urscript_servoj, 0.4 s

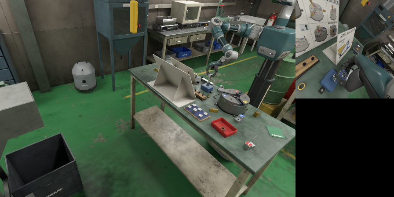R joints 98 32 -119 114 -109 98 -23, 463 -143 974, -1 1 -100, 29 -96 -1, 27, tips 15 24 124, 23 66 125, 6 67 126, -10 43 56, -22 41 51. Torso joints 780. Base. Camera 1561 757 1618, -41 -71 -58, -89 46 6
servoj([1.7030, 0.5539, -2.0789, 1.9957, -1.9034, 1.7164, -0.3990])
rq_move(183)
set_thumb([0.015, 0.024, 0.124])
set_index([0.023, 0.066, 0.125])
set_middle([0.006, 0.067, 0.126])
set_ring([-0.010, 0.043, 0.056])
set_little([-0.022, 0.041, 0.051])
set_torso([0.780])
set_base([0.000, 0.000, 0.0000])

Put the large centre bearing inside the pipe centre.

servoj([1.6543, 0.5275, -2.0319, 1.8861, -1.7764, 1.7711, -0.2331])
rq_move(222)
set_thumb([0.016, 0.042, 0.120])
set_index([0.022, 0.057, 0.123])
set_middle([0.006, 0.058, 0.122])
set_ring([-0.011, 0.043, 0.056])
set_little([-0.021, 0.041, 0.052])
set_base([0.000, 0.000, 0.0002])
